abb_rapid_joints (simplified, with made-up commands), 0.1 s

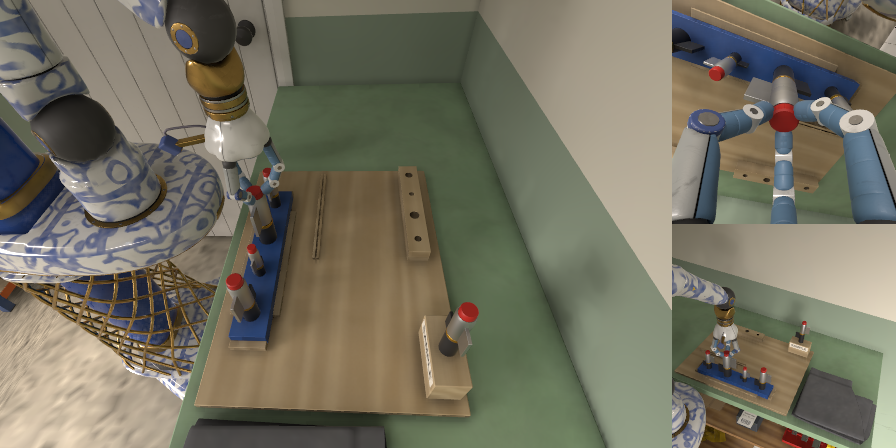R joints 33 -2 20 129 1 53 -93, 360 -66 1015, 0 0 -100, 17 98 0, 21, tips 0 -19 145, 17 9 145, -16 9 145. Torso joints 535. Base. Camera 532 -466 1402, -6 64 -76, 100 4 -4
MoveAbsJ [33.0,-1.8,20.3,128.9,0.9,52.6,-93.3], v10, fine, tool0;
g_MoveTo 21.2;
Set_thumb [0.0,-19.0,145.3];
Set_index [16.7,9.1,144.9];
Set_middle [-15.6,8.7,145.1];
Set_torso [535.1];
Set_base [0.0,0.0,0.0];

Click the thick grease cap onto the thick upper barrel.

MoveAbsJ [33.0,-1.5,20.3,129.1,0.7,52.1,-93.1], v30, fine, tool0;
g_MoveTo 5.8;
Set_thumb [0.0,-0.2,135.9];
Set_index [-7.2,-5.1,130.7];
Set_middle [7.8,-3.8,130.7];
Set_base [-0.1,-0.2,0.0];
